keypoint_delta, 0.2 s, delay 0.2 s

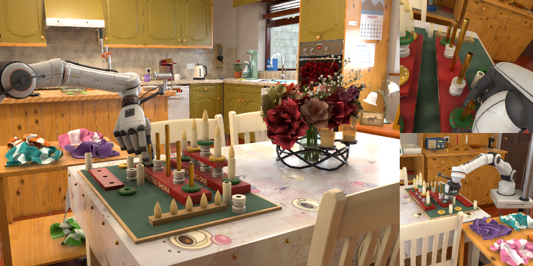R -174 308 1226, 27 96 -2, -4 -1 -100, 25, tips 22 35 177, 22 98 178, 9 64 89, -14 61 80, -31 59 73. Camera 1136, 0 18 98, 100 1 0

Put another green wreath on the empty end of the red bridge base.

R500500500500501505499501496t500499500i500501500m500500500r499500499l501499500
